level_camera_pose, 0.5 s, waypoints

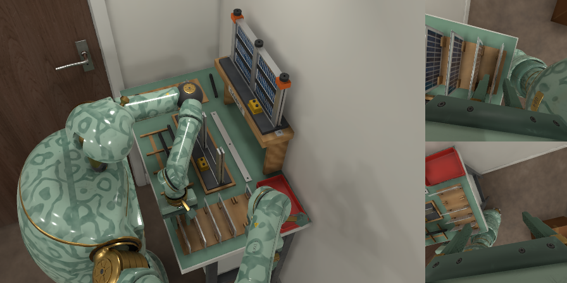R 131 992 432, 1 100 0, 32 0 -95, 110. L -92 1183 592, 7 98 -17, -93 0 -36, 30. Base. Camera 1259, 1 79 61, 100 -1 0
R533748358501600500532500405110 L477796398507598483407500464030 B500500500

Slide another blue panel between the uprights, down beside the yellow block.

L477802398507598483407500464030
